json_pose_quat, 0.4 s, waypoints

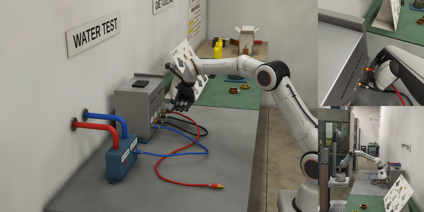R 676 -484 47, 47 27 -84, -8 -94 -34, 0, tips 25 52 154, 26 82 156, 9 64 89, -15 61 80, -31 59 72. Base. Camera 403 1317 777, 16 -92 -35, -99 -17 -2
{"arm": {"position": [0.676, -0.484, 0.047], "rotation": [0.159, -0.956, 0.079, -0.232], "gripper": 0.000, "thumb": [0.025, 0.052, 0.154], "index": [0.026, 0.082, 0.156], "middle": [0.009, 0.064, 0.089], "ring": [-0.015, 0.061, 0.080], "little": [-0.031, 0.059, 0.072]}, "base": [0.000, 0.000, 0.000]}

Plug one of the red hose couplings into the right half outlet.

{"arm": {"position": [0.692, -0.481, 0.049], "rotation": [0.157, -0.957, 0.085, -0.231], "thumb": [0.030, 0.083, 0.137], "index": [0.033, 0.051, 0.134], "middle": [0.009, 0.064, 0.090], "ring": [-0.015, 0.061, 0.079], "little": [-0.030, 0.059, 0.072]}}
